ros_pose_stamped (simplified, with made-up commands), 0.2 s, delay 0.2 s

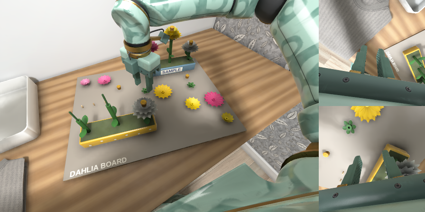R 510 -112 908, -1 0 -100, -89 -46 1, 43. L 380 342 1031, 0 0 -100, 61 -79 0, 21. Base. Head -24 54. Camera 195 -30 1226, 54 -24 -81, -41 -91 0
right_pose: {position: {x: 0.5103, y: -0.1117, z: 0.9076}, orientation: {x: 0.855, y: -0.519, z: -0.005, w: 0.001}}
right_gripper: {position: 0.0426}
left_pose: {position: {x: 0.3801, y: 0.3424, z: 1.0309}, orientation: {x: 0.947, y: 0.321, z: 0.001, w: 0.001}}
left_gripper: {position: 0.0213}
base: {forward: 0.0000, left: 0.0000, turn_left: 0.000}
head: {pan: -0.419, tilt: 0.942}

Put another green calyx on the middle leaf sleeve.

right_pose: {position: {x: 0.5664, y: -0.1304, z: 0.8471}, orientation: {x: 0.694, y: -0.720, z: 0.000, w: 0.002}}
left_pose: {position: {x: 0.3801, y: 0.3425, z: 1.0308}, orientation: {x: 0.947, y: 0.321, z: 0.001, w: 0.001}}
base: {forward: 0.0001, left: 0.0001, turn_left: 0.000}
head: {pan: -0.416, tilt: 0.941}
